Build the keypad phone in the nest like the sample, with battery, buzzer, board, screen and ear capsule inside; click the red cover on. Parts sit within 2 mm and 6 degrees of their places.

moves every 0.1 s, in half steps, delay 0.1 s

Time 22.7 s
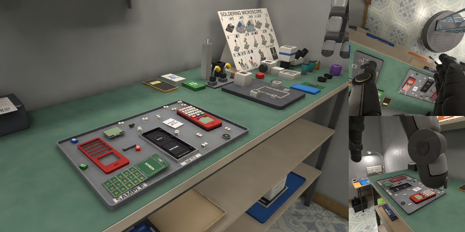C526 R591522386500600500453500412152t500408676i530590678m500590678r470590678e557345360

hold
Ri500503499r500503499
Ri500513494r500513494
Ri500520490r500520490
Ri500528482r500528482
Ri500522485r500522485
Ri500515489r500515489
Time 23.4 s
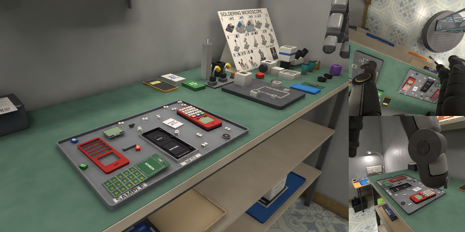C526 R591522386500600500453500412152t500407676i530613666m500590678r470613666e557345360

Ri500508494r500508494
hold
hold
R498500500500498500500t500504500m500497500
R496500502500496500500t500507500m500493500
R492500503500492500500t500510500m500490500
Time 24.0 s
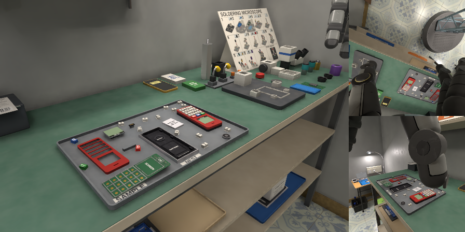C526 R591522386500600500454500411152t500409676i530625657m500588678r470625657e557345360

R487502505500486500500t500511500m500489500
R481504508500478500500t500510499m500490499
R477504509500474500500t500508499m500490499
R470506512500468500500t500506499m500490499
R464508514500464500500t500506500m500489500
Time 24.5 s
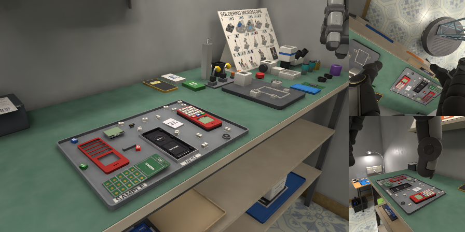C526 R586523388500600499471499404124t500424676i530625657m500571678r470625657e556345360

R462510515498458500500t500507500m500489500
R458512517498454500500t500508500m500488500
R451516518500450500500t500508500m500488500
R449518520500446500500t500509500m500488500
R449518520500444500500t500509500m500488498
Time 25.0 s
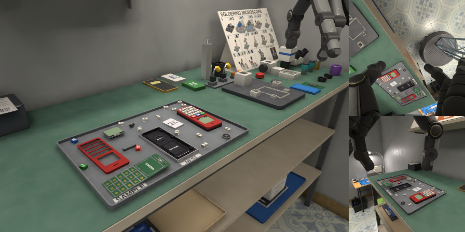C526 R574526393500600498514498401098t500433676i530625657m500555678r470625657e551348363

R445520521500442500500t500509500m500488492
R443524523500438498500t500509500m500488487e478520515
R439526523500436498500t500509500m500495493
R439528523500436500500t500509500m500496493
R439530525500436500500t500510497m500498496
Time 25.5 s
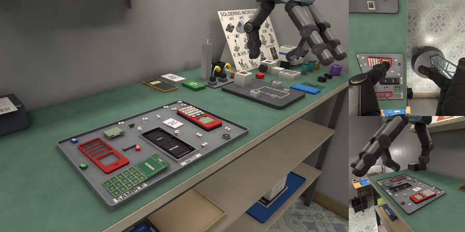C526 R559533399502600498567497426070t500445676i530625657m500538667r470625657e545353367

R441532525500436498500t500511492m500498496
R439534523500436498500t500512487
R439534523500438500500t500509492i500499501m500499499r500499501
R443536521500440500500t500500502i500498502m500498499r500498502
R447538522500442500500t500499498i500500499m500500499r500500499
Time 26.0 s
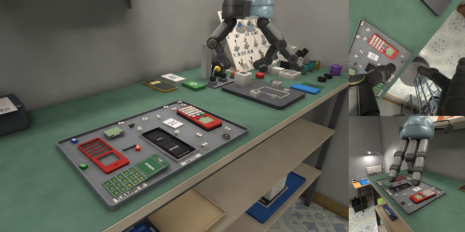C526 R543542406503600500597497477052t500461665i530625657m500536663r470625657e536361372

R447540520500444498500t500501496i500500499r500500499
R449540518502448498500t500500499i500499500m500499500r500499500
R453540518502450500500t500500498i500503497m500501500r500503497
R460540515500456500500t500500499m500499500
R464538514500460500500t500502495m500501500
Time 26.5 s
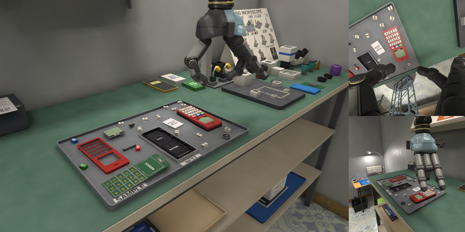C526 R529553411504600501596496528052t500460664i530619662m500535662r470619662e528372376

R466540512502464500500i500503497r500503497e490538513
R471540511502470500500t500500498i500503497r500503497e493538511
R479538509502476500500t500500499
R483536506500482500500i500503497r500503497
R487532505500488500500i500503497r500503497
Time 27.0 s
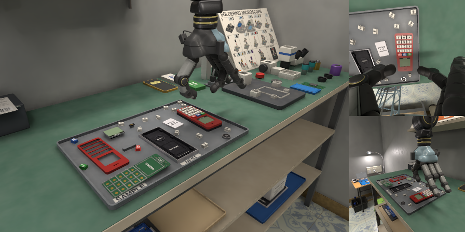C526 R522564414504600503584496555051t500462660i530618662m500536662r470618662e524383380

R492534501500492500500i500503497r500503497
R496530502i500504497r500504497
R500528500
R500524500
R500522500i500505496r500505496
